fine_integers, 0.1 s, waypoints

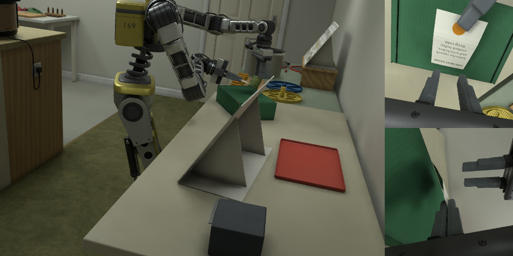R 427 32 147, 93 -27 -25, 27 4 96, 0. L 517 39 174, 0 0 -100, -15 99 0, 30. Base. Camera -36 -1641 542, 15 92 -36, 99 -12 10
42679,3162,14679,14513,12314,8139,15,51692,3932,17359,-2378,31298,-16,3000,0,0,0

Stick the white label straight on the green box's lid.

42602,3112,12698,14532,12314,8145,0,51712,3941,15416,-2364,31324,-62,3000,5,-1,2
